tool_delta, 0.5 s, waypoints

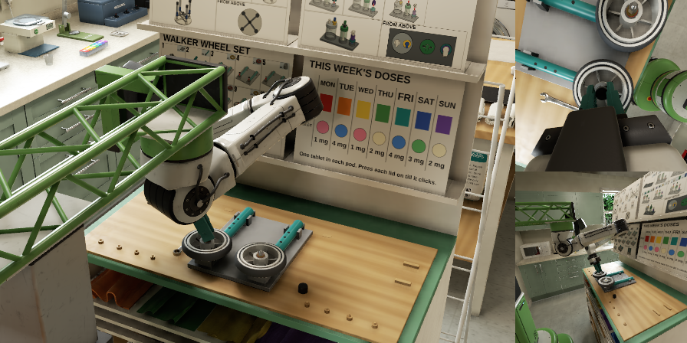R -117 952 1453, 38 93 3, 7 0 -100, 22. Base. Camera 1059, 0 47 88, 100 -1 0

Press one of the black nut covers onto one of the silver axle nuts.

R500499499500500499514 B500500500
